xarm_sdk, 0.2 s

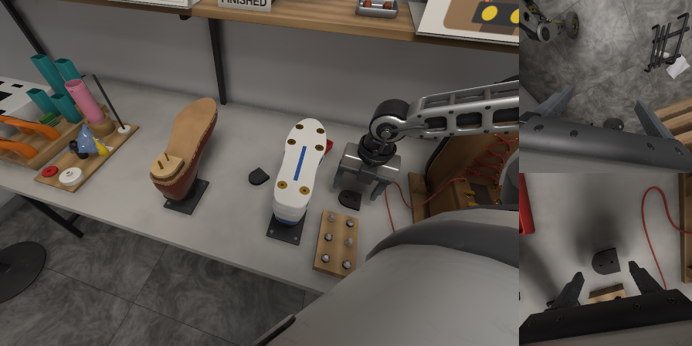R 272 -421 830, 0 0 -100, -82 -57 0, 81. L 199 538 918, 0 0 -100, 0 100 0, 110. Base. Head -32 50. Camera 105 -40 1305, 54 -33 -77, -52 -85 0
right.set_servo_cartesian([271.5, -421.5, 830.0, 179.7, 0.0, -55.3])
right.set_gripper_position(622)
left.set_servo_cartesian([199.2, 538.1, 917.7, 180.0, 0.0, -180.0])
left.set_gripper_position(850)
base.move(0.0, 0.0, 0.0)
head.move(-31.5, 50.4)

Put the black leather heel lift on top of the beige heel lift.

right.set_servo_cartesian([272.3, -422.1, 809.0, 180.2, 0.2, -53.8])
base.move(-0.2, 0.0, 0.0)
